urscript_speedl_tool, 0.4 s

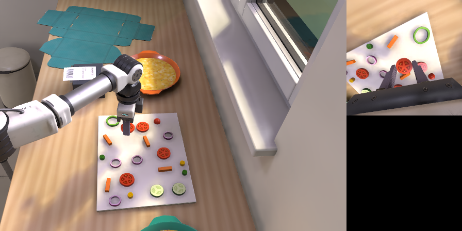R -73 745 671, -1 100 0, 4 0 100, 42. Base. Camera 815, 7 71 70, 100 -10 0

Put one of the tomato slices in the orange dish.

speedl(in_tool([-0.018, 0.200, -0.023, 0.00, 0.00, 0.11]), a=5)
rq_move(157)
set_base([0.000, 0.000, 0.000])
